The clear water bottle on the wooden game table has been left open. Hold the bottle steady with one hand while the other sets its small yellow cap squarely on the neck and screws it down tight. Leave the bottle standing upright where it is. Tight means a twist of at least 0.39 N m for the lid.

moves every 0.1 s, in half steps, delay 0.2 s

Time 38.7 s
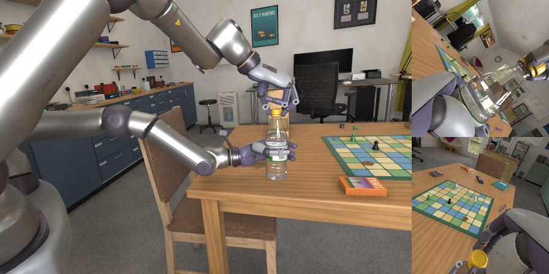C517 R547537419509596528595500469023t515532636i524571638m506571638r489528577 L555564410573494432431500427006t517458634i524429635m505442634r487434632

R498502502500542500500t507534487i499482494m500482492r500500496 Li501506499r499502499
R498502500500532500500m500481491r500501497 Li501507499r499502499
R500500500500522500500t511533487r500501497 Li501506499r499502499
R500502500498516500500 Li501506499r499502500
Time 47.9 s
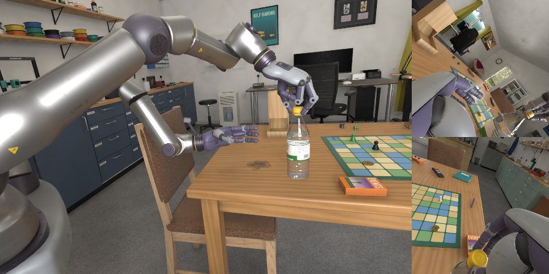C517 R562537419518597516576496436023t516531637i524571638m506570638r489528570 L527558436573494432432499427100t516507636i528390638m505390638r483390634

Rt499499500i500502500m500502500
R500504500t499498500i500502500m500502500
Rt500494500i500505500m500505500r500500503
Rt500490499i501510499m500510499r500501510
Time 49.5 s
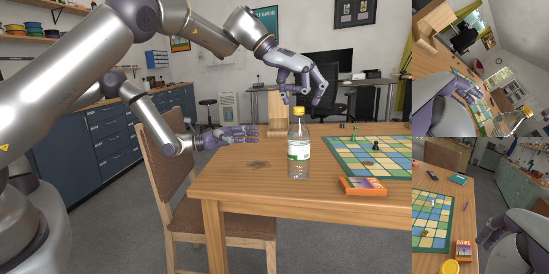C517 R561527404518597516576496436060t516513637i526590638m506590638r489531588 L527557436573494432431499427100t516507636i528390638m505390638r483390634

R518492418
R515498441
R511498461
R504500482
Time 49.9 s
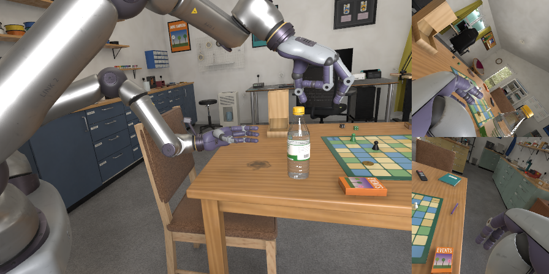C517 R564525386518597516576496436060t516513637i526590638m505590638r489531588 L527557436573494432431499427100t516507636i528390638m506390638r483390634

R501500494
hold
hold
hold
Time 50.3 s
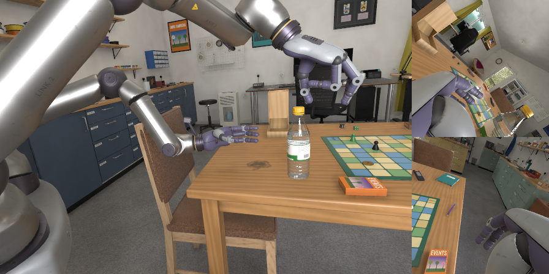C517 R565525383518597516576496436060t516513637i526590638m506590638r489531588 L527557436573494432431499427100t516507636i528390638m505390638r483390634

hold
hold
hold
hold
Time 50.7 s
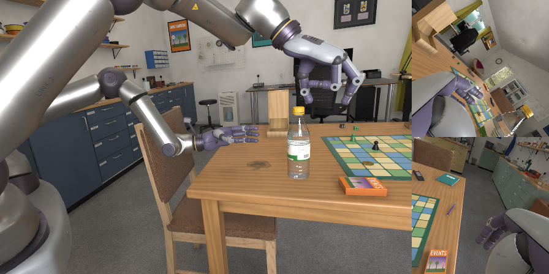C517 R565525384518597516576496436060t516513637i526590638m506590638r489531588 L527557436573494432431499427100t516507636i528390638m506390638r483390634

hold
hold
hold
hold
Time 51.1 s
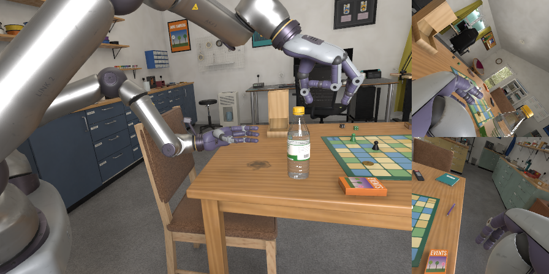C517 R565525384518597516576496436060t516513637i526590638m505590638r489531588 L527558436573494432431499427100t516507636i528390638m505390638r483390634

done
